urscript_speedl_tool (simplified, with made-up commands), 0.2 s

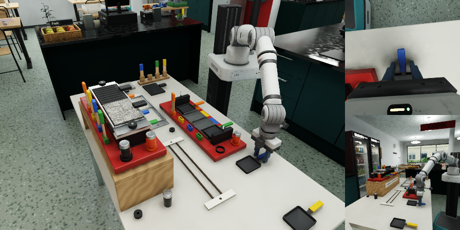R 383 702 720, 0 100 0, 50 0 -87, 39. Base. Camera 719, 0 56 83, 100 0 0

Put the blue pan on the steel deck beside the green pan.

speedl(in_tool([0.000, 0.000, 0.000, 0.00, 0.00, 0.00]), a=5)
rq_move(255)
set_base([0.000, 0.000, 0.00])
